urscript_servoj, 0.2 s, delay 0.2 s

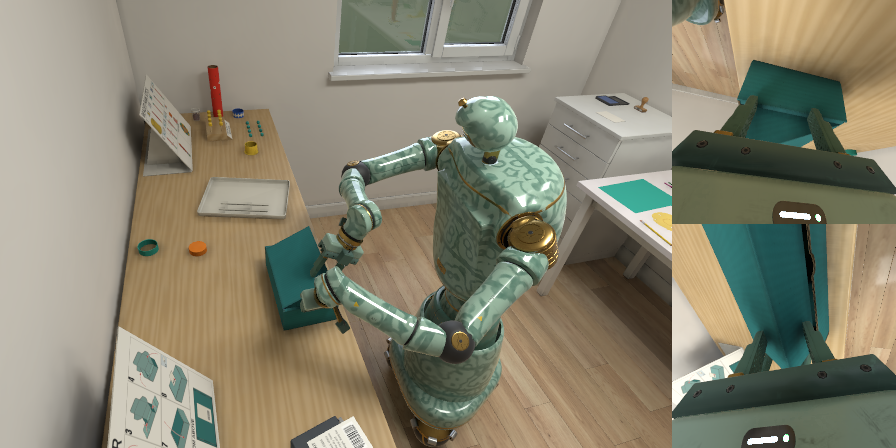R joints 89 3 -77 89 87 -117 24, 565 57 127, 49 3 -87, -87 -5 -49, 51. L joints 73 31 -50 81 116 -104 -14, 593 130 90, 3 -51 -86, 100 7 0, 70. Torso joints 242. Base. Camera 785 866 972, -23 -75 -62, -97 24 6
servoj([1.5508, 0.0448, -1.3389, 1.5455, 1.5108, -2.0469, 0.4247]) # right
rq_move(138) # right
servoj([1.2703, 0.5392, -0.8805, 1.4082, 2.0281, -1.8179, -0.2467]) # left
rq_move(92) # left
set_torso([0.242])
set_base([0.000, 0.000, 0.0000])

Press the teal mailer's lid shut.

servoj([1.5606, 0.0327, -1.3222, 1.4938, 1.6562, -2.0824, 0.4170]) # right
rq_move(84) # right
servoj([1.2665, 0.5322, -0.8898, 1.3991, 2.0210, -1.8215, -0.2471]) # left
set_base([0.000, 0.000, -0.0003])
